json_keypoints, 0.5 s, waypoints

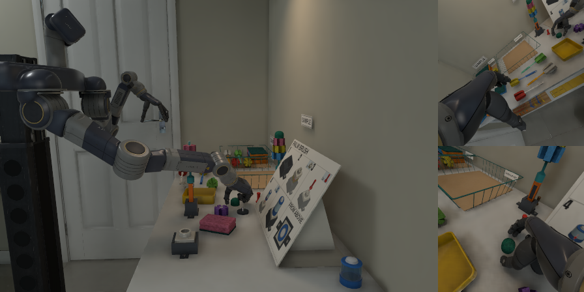R 664 21 781, -16 40 -90, 92 38 1, 56, tips 15 11 124, 24 82 125, 7 83 125, -10 40 66, -21 39 60. L 292 407 1070, 0 0 -100, -100 0 0, 96, tips 15 12 123, 21 -106 124, 4 -106 125, -13 -107 122, -28 -104 102. Base. Camera 572 -1153 1204, 3 98 -17, 100 -3 -2
{"right": {"points": [683.6, -27.4, 888.8, 629.3, 6.5, 780.4, 699.7, 35.5, 780.9], "thumb": [15.1, 11.3, 124.1], "index": [23.7, 82.5, 125.4], "middle": [6.5, 82.5, 125.1], "ring": [-10.0, 40.2, 66.0], "little": [-21.4, 39.0, 59.6]}, "left": {"points": [292.0, 407.3, 1190.2, 233.9, 406.9, 1070.2, 349.9, 407.0, 1070.1], "thumb": [15.0, 12.0, 123.1], "index": [21.1, -105.6, 124.2], "middle": [4.0, -106.2, 125.3], "ring": [-12.6, -106.9, 121.5], "little": [-28.1, -104.4, 102.2]}, "base": [0.0, 0.0, 0.000]}

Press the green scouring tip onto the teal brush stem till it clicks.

{"right": {"points": [683.8, -25.9, 887.4, 636.7, 10.7, 779.2, 690.8, 33.0, 779.0], "thumb": [15.2, 19.9, 124.1], "index": [23.7, 72.5, 125.4], "middle": [6.5, 72.5, 125.1], "ring": [-10.0, 40.3, 66.3], "little": [-21.1, 39.2, 59.5]}, "left": {"points": [292.1, 407.4, 1190.1, 234.0, 407.1, 1070.1, 350.0, 407.1, 1070.1]}, "base": [0.0, -0.2, 0.000]}
